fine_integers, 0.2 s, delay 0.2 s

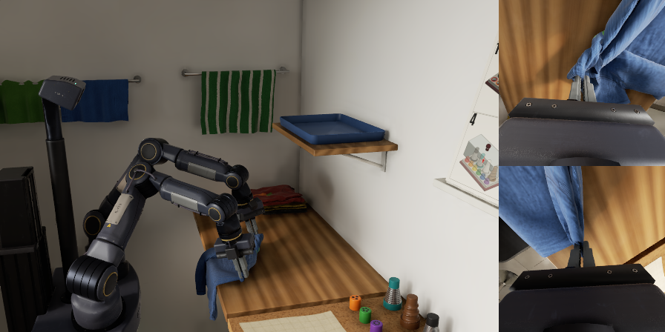R 492 -220 40, 26 0 -97, 88 -41 24, 4. L 580 7 57, 26 0 -96, -96 -9 -26, 4. Base. Camera 241 -1449 729, 21 94 -27, 98 -22 -1
49248,-22016,3955,25074,16134,3344,422,57968,701,5694,-21798,19845,-2931,411,0,0,0

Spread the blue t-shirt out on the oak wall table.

49415,-22051,3895,25122,16125,3301,0,58123,672,5613,-21793,19877,-2893,157,10058,-631,65
